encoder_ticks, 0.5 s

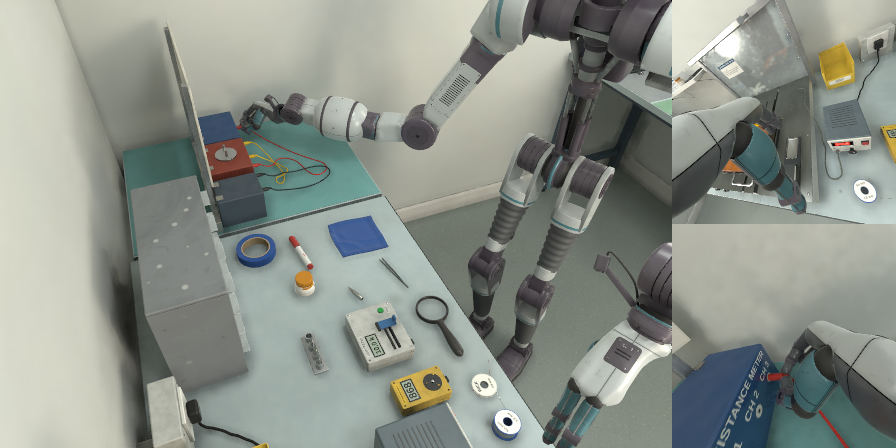R joints 17 20 64 70 -16 -32 83, 386 -1003 37, 68 -41 -60, -52 -85 0, 0, tips 22 44 134, 28 68 136, 9 56 79. L joints 45 38 -14 96 37 -87 14, 755 393 319, 0 0 -100, -100 0 0, 119, tips 21 13 152, 30 -130 154, 6 -130 154. Torso joints 568. Base. Camera 1286 407 1088, -51 -52 -69, -70 71 -2
2246,2273,2774,2846,1865,1678,2990,0,22,44,134,28,68,136,9,56,79,2557,2485,1892,3139,2475,1055,2212,119,21,13,152,30,-130,154,6,-130,154,568,0,0,2048

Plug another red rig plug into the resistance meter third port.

2245,2273,2774,2847,1868,1679,2989,2,24,41,133,27,75,135,9,54,89,2557,2485,1893,3140,2475,1054,2212,119,21,13,152,30,-130,154,6,-130,154,568,0,0,2048
